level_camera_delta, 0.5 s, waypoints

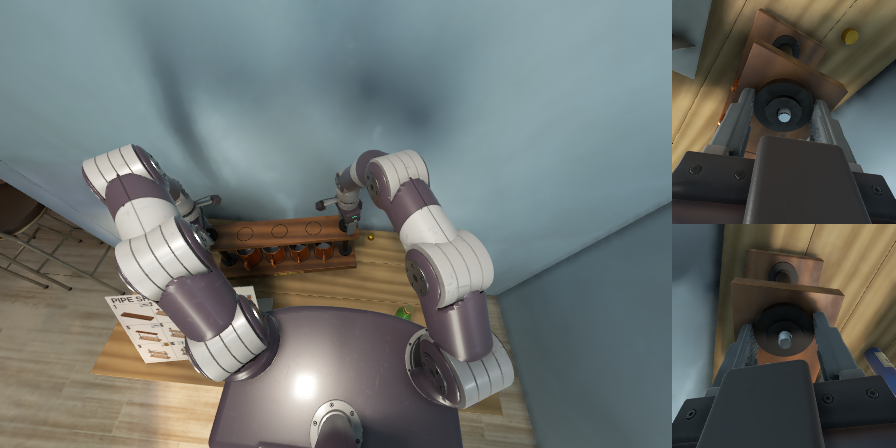R 39 731 472, 1 100 0, 39 0 -92, 57. L -437 724 424, 2 100 1, -38 0 92, 57. Base. Camera 970, 0 84 54, 100 0 0

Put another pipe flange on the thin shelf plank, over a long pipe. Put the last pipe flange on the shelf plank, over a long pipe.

R500501500500499500487 L500506500501500499487
